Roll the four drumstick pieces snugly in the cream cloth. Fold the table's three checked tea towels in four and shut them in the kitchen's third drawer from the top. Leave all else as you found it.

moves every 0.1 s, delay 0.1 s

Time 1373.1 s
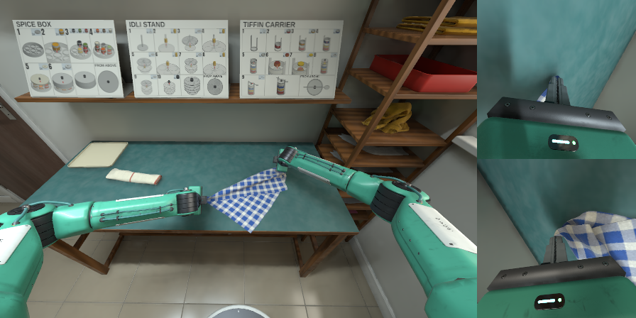C543 R554669419501579561481560422002e606601311 L455671365501579561501439579002e371603298 E500542

hold
R500499499500500500522
hold
hold
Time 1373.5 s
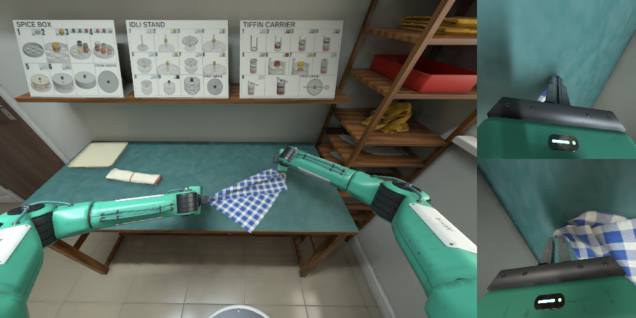C543 R554669419501579561481560422024e606601311 L455671365501579561501439579002e371603298 E500542

hold
hold
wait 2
R505488495501496497505
R510477490502493493510
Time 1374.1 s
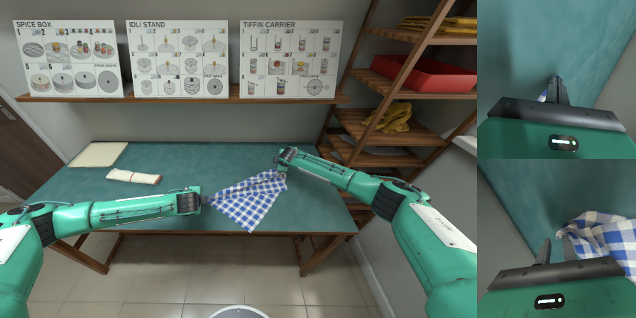C543 R554669419501579561482560422024e607600311 L455671365501579561501439579002e371603298 E500542

R513471487503491492500
R509474484503491493500
R499482475504494496500
R488490464505498498500e517500487
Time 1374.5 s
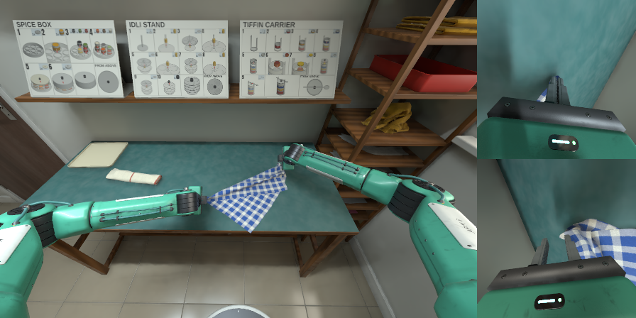C543 R558657414501576565498565424034e617595307 L455671365501579561501439579002e371603298 E500542

R482494457505500500500e514504487
R480493457506500500503
R480495457506500500500
R481495458506500500504
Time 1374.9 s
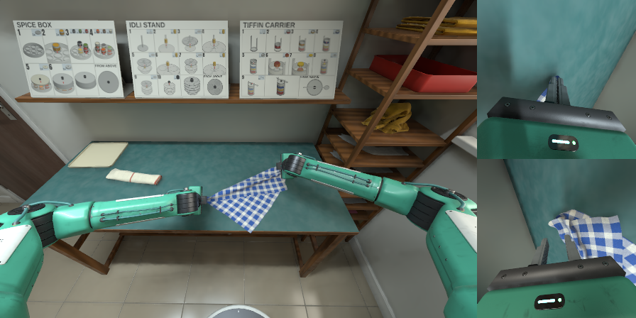C543 R551655396501570571499571430037e623598300 L455671365501579561501439579002e371603298 E500542

R481494457505500500500
R481494457505500500500
R481494457506500500500e501510493
R481495457506500500500e499510495
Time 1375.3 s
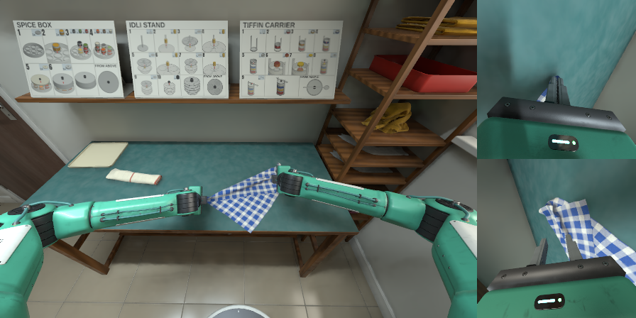C543 R543652379501564576499576436038e625602296 L455671365501579561501439579002e371603299 E500542

R481494458506500500500
R480496458506500500500
R479503457506501500500
R478510456506501499500
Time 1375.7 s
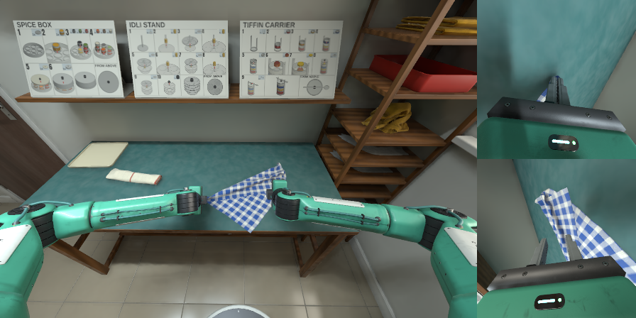C543 R534650361501557582499582443038e622609293 L455671365501579561501439579002e371603299 E500542

R478514456507501499500e481527496
R478515456507502500497e479528495
R478515456507502500500e476530494
R477514456506502500500e474531492
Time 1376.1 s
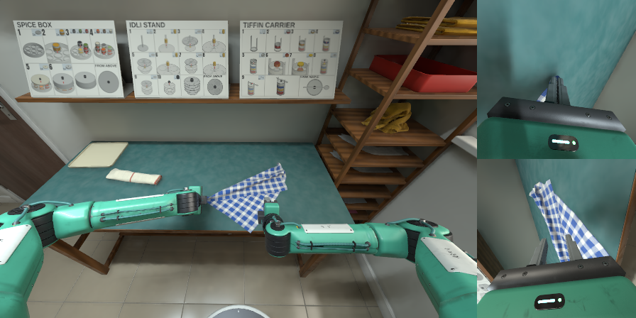C543 R525656343504549587498587451035e614621291 L455671365501579561501439579002e371603299 E500542

R477514456506502500500e472531490
R478515458507502500495e472529489
R482520470509502499500e474525490
R486525483511502499496e477522489
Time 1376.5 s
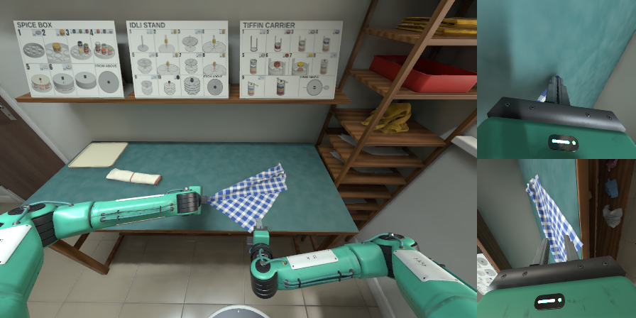C543 R515663325506540591497592460030e602634287 L455671365501579561501439579002e371603299 E500542

R488527490512502499500e481525480
R489525491511502499500e484527472
R493515493507501499500e491518479
hold
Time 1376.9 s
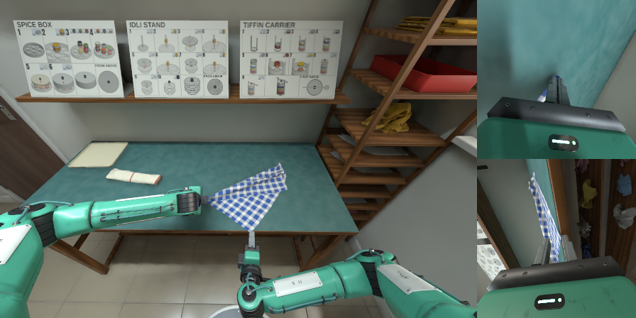C543 R510673321510525596498597475026e595643278 L455671365501579561501439579002e371603299 E500542

hold
hold
hold
R501500506500500500496
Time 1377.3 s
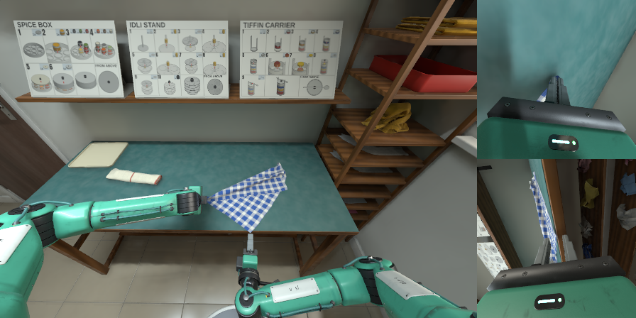C543 R510674321510524597498597476026e595643278 L455671365501579561501439579002e371603299 E500542

R501501513500500500492
R502501517
R502501515
R501500509
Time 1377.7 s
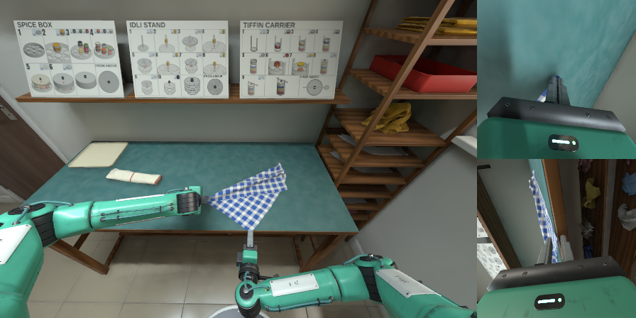C543 R510674326510524597498597476018e596642280 L455671365501579561501439579002e371603299 E500542

hold
hold
R500499499500500501494
hold
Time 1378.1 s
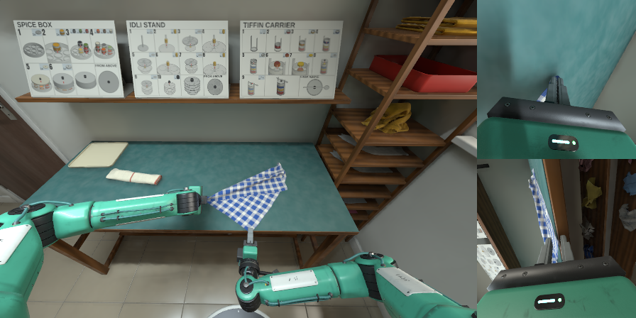C543 R510675328510524597498597476018e596642280 L455671365501579561501439579002e371603299 E500542

R501500499500500500500
hold
R500500499500500500496
R500499499
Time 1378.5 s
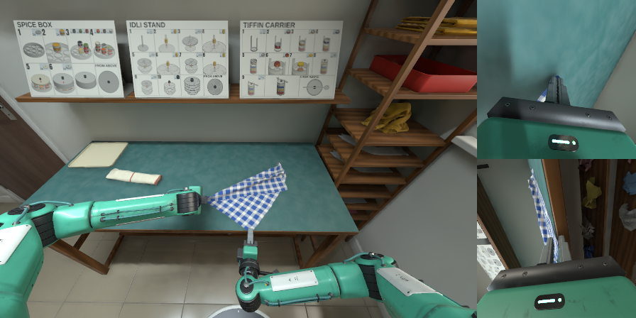C543 R510675328510524596497597476005e596642280 L455671365501579561501439579002e371603299 E500542

R500499499500500500495
hold
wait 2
R501500494 L500499495
R501500489 L500499490
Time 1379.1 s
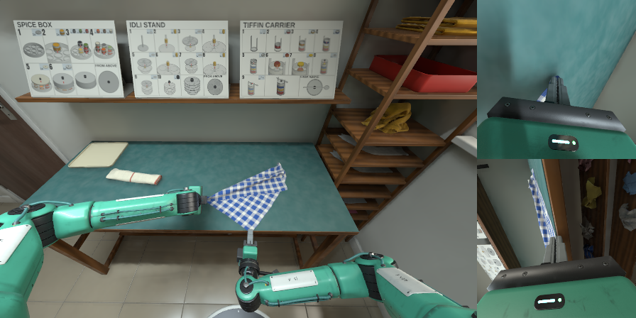C543 R510675328510524596498597476002e596642279 L455671365501579561501439579002e371603299 E500542

R500499487 L501499487
R500499488 L501498489
Re499500501 L500499493
R501500497
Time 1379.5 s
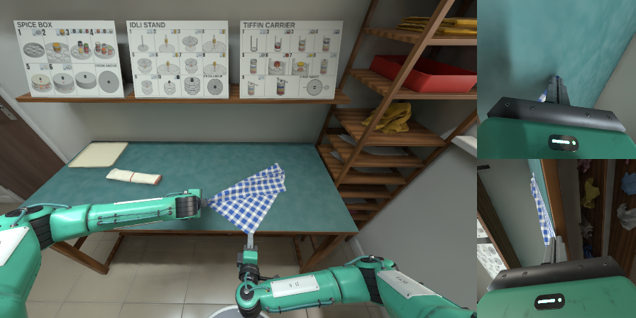C543 R510675323510525596498597476002e596643278 L455670361501579561501439579002e370604297 E500542

hold
hold
hold
R500499499500500500514
hold
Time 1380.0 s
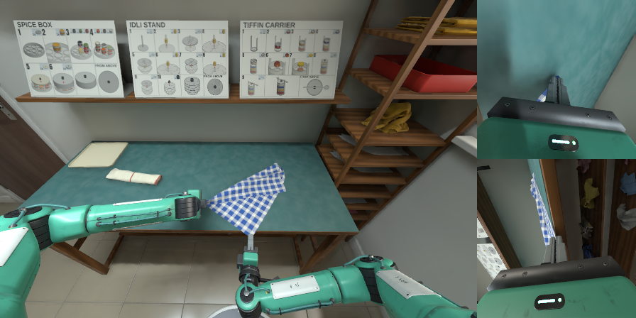C543 R510675323510524596498597476002e596643278 L455671361501579561501439579002e370604297 E500542

hold
hold
hold
hold
R501499501500506500500
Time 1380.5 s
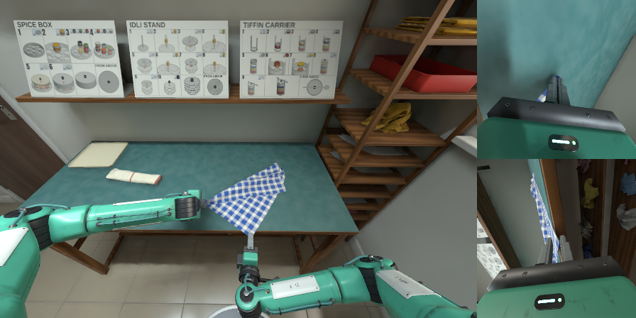C543 R510675323510525596498597476016e596643278 L455671361501579561501439579002e370604297 E500542

R502498503499511500503e486511489
R502498503499513501500e483516482
R503498503499513501500e482517479
R503498504499514500500e480517478
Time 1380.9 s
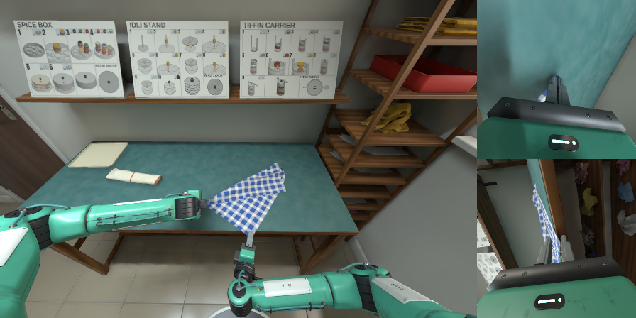C543 R511674325526526593493596475019e589649272 L455671361501579561501439579002e370604297 E500542

R503498504499513500500e479515480
R502499501499508500500e487509488
hold
hold
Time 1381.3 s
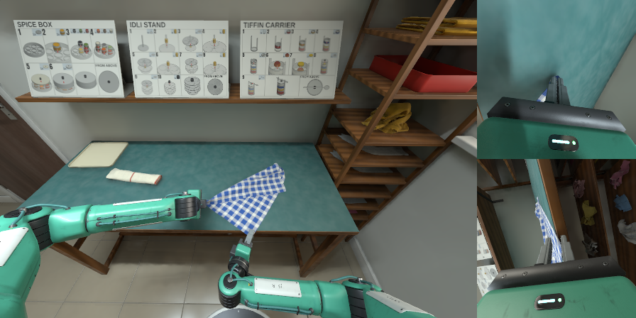C543 R512674326538528588490596474019e584653267 L455671361501579561501439579002e370604297 E500542

R500499500500500501495
Re499501496
hold
Re500502494
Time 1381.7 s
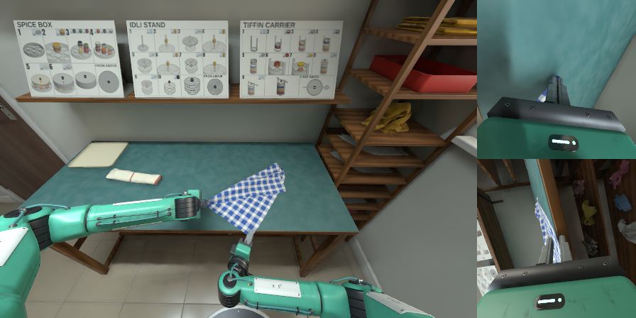C543 R512674326537528588489596474014e583653265 L455671361501579561501439579002e370604297 E500542

L501499499
R501500498500500500495
Re500502495
hold
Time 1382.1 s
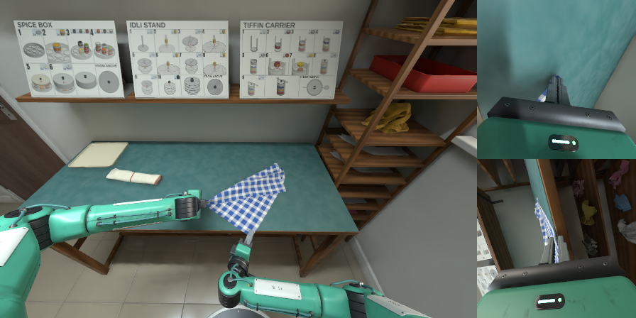C543 R512674326538528588489596474008e583654263 L455671361501579561501439579002e370604297 E500542

hold
hold
R500500499501500500493e499502495
Re498503491
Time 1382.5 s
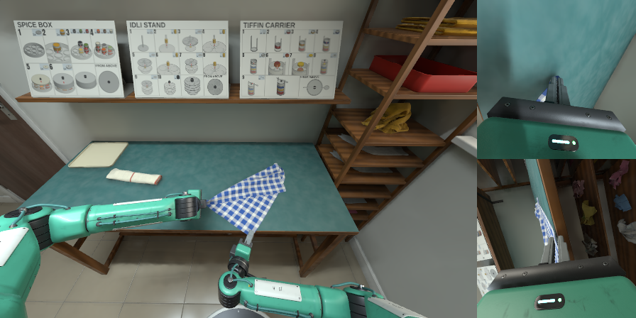C543 R512674326537528589489596475002e583655262 L455671361501579561501439579002e370604297 E500542

R501500499500500500500
R501499499
hold
hold
R501489502494496502500e504502490 L499490498499500500500
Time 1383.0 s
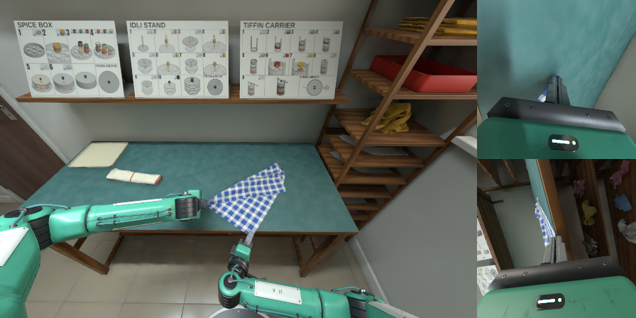C543 R512675326537528588489596474002e583655260 L455671361501579561501439579002e370604297 E500542

R502479506489493503500e510501489 L498482497497500500500
R503474507487492504500 L498477497496500500500
R503474508487492504500 L498478497496500500500
R503474508487493504500 L497479498496500500500
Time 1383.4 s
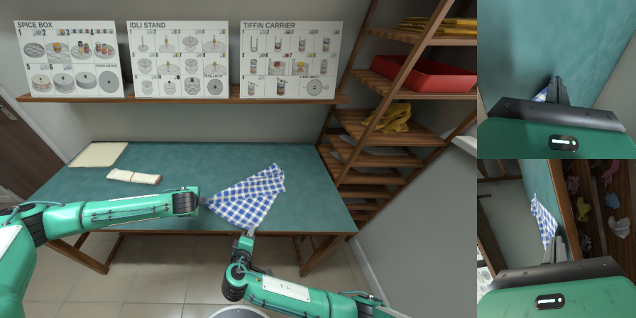C543 R512667329528543586488590459002e587654259 L454664360501582558501442582002e368599298 E500542

R503473508487493504500 L498477498496500500500
R504471509486493504500 L498473497496500500500
R505469510486493504500 L499470496496501499500
R504468510486493503500 L500468496495501498500
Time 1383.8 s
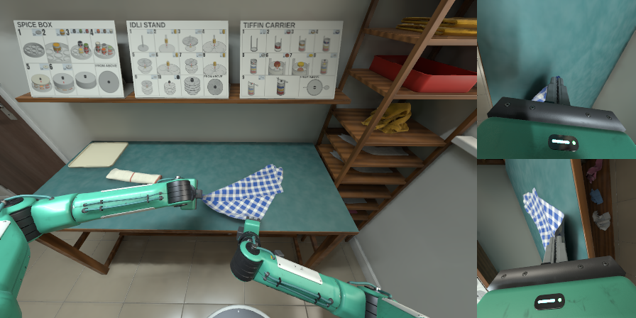C543 R514655333516561578488580441002e589652265 L453654359501585553501447585002e365593298 E500542

R504468510486494503500e495491526 L500468496494501498500
R504468510486494503500e493490528 L500468496495501499500
R504469510486494503500e495486532 L500469496495501499500
R504469510486494503500e494484533 L500468496495501498500
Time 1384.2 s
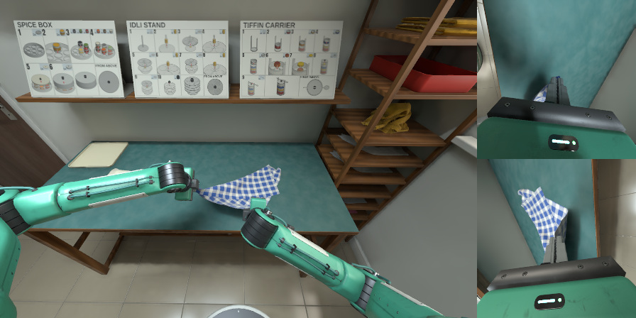C543 R516642337505576565491565425002e587647277 L453641358504589546501454589002e364587299 E500542

R505467511486494503500e494482534 L500467496494501498500
R505465513487494504500e511463548 L502465498494501498500
R507462515487496504500e527445557 L503464500493501499500e503480509
R509460516486497504500e527440552 L505462501492501498500
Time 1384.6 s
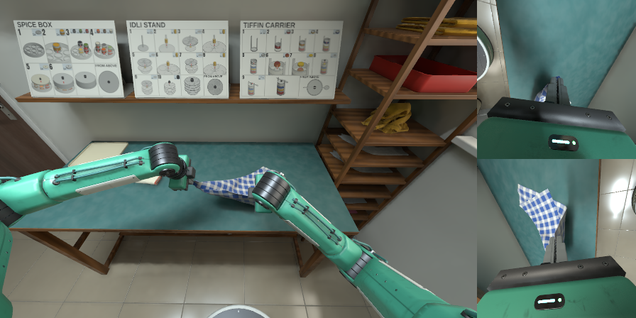C543 R517628343496587550495549413002e591632296 L453627357507592538501462592002e363579301 E500542

R509458517486496504500e519445541 L505460501492500498500
R508457516486496504500e514450533 L505459500492500498500
R507457516487496504500e510453527 L505459500492501498500
R507457515489498504500e512452523 L505458501493501498500
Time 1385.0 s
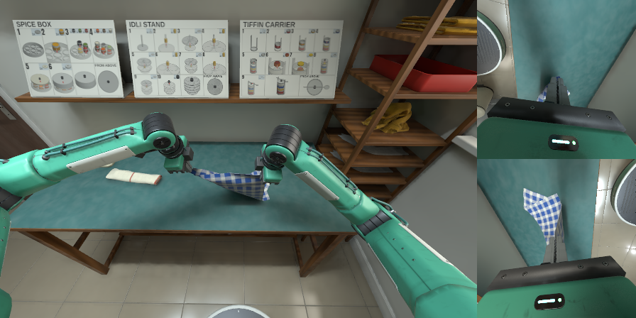C543 R521610350489595531498531405002e598610310 L454610358510596527501473596002e366571305 E500542

R508456513492499503500e516446520 L507457502495501498500
R509455512494499503500e519442516 L508456502495500498500
R508456511495499503500e518444511 L507456501496500498500
R505471506496500502500e511462506 L505471500497500498500
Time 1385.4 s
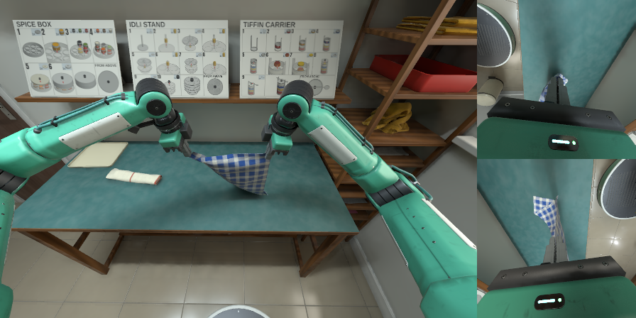C543 R524592356484597519499520402002e605587317 L457592359513597519501481598002e370563310 E500542

R502488501 L502488499
R500499499
hold
hold
